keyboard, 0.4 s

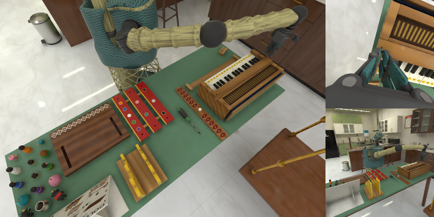R 674 706 805, 0 100 0, -81 0 -59, 8. Base. Camera 890, -1 87 49, 100 1 0

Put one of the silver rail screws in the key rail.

> f9 w1 x8
